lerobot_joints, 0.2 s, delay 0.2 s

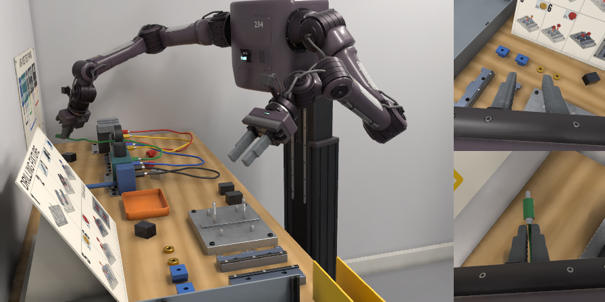R joints 78 68 -96 72 -61 -36 -16, 526 -617 931, 19 -59 -78, -95 -31 0, 5. L joints -11 38 34 119 -63 -36 -112, 520 419 1059, 82 0 -58, 0 -100 0, 34. Torso joints 788. Base. Camera 1161 1241 1358, -57 -78 -26, -80 60 -4
{"right_j1.pos": 77.9, "right_j2.pos": 67.9, "right_j3.pos": -96.4, "right_j4.pos": 72.4, "right_j5.pos": -61.4, "right_j6.pos": -36.3, "right_j7.pos": -16.5, "right_grip.pos": 4, "left_j1.pos": -10.7, "left_j2.pos": 37.8, "left_j3.pos": 34.4, "left_j4.pos": 119.1, "left_j5.pos": -62.7, "left_j6.pos": -35.5, "left_j7.pos": -112.1, "left_grip.pos": 31, "t1.pos": 788.1, "forward.pos": 0.0, "left.pos": 0.0, "turn_left.pos": 0.0}

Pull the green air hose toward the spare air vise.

{"right_j1.pos": 74.0, "right_j2.pos": 69.0, "right_j3.pos": -102.6, "right_j4.pos": 73.1, "right_j5.pos": -50.1, "right_j6.pos": -34.4, "right_j7.pos": -19.0, "right_grip.pos": 0, "left_j1.pos": -10.6, "left_j2.pos": 37.9, "left_j3.pos": 34.3, "left_j4.pos": 119.0, "left_j5.pos": -62.7, "left_j6.pos": -35.6, "left_j7.pos": -112.1, "left_grip.pos": 31, "t1.pos": 788.0, "forward.pos": 0.0, "left.pos": 0.0, "turn_left.pos": 0.0}
